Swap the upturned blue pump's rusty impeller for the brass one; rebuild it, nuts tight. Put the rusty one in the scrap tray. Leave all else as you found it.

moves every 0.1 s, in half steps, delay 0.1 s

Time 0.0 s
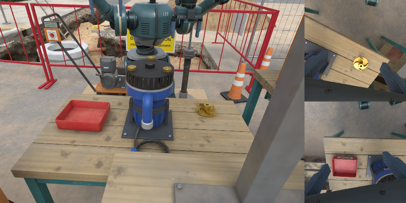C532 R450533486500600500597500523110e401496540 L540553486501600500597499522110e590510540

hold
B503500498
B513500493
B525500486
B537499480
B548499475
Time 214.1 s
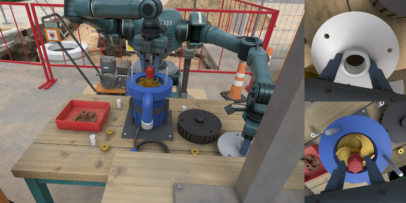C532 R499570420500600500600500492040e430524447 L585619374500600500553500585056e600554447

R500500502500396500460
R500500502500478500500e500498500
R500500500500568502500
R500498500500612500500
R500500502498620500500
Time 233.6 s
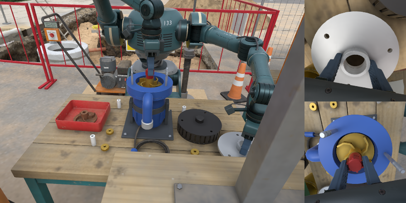C532 R500571420500600500497500600032e444495465 L585620374500600500553500585056e600554447

hold
hold
hold
hold
R500498500498502500516
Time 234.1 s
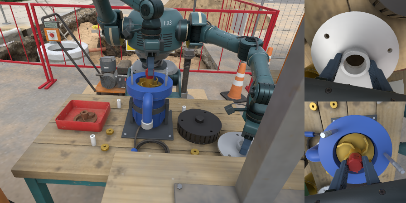C532 R500571420500600500487500599030e443495464 L585620374500600500553500585056e600554447

hold
hold
hold
hold
R500496502500498500500 L500494500
R500484502500482500500 L500480500
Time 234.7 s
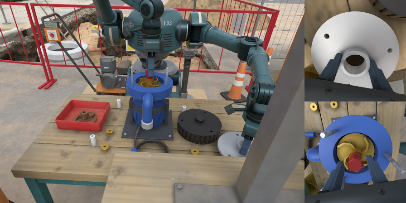C532 R500571420500600500488500599046e443495465 L585620374500600500553500585056e600554447

R500466500500462500489 L500458500
R500444500500432500500 L498424500
R498426502500408500500 L496396502
R488430512502398500500 L488380506
R473448521502394500500 L478378511
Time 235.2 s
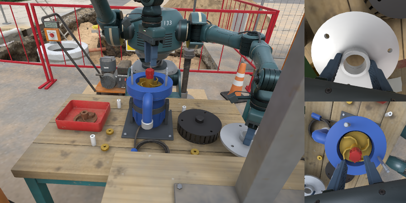C532 R500557421500600499436501577035e437496464 L584602374500600500553500585056e601545448

R455472535500394500500e438506508 L455384523
R439492546500394500500e422510514 L435392532
R432502554500394502500e414520516 L423402540
R430506554502392500500e412530515 L417408544
R430506554502394500500e416534516 L415414546
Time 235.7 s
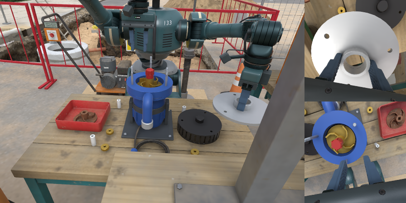C532 R485553432500600499401500488035e416501467 L569574382501600500553500585056e599532449

R432508552500394500500e421538518 L415416546
R441518546500394500500e430542516 L411422547
R447530542502394502500 L406430551e464450503
R457546535502394502500 L398446555e460448505
R465562527502394500500 L392462557e456458501
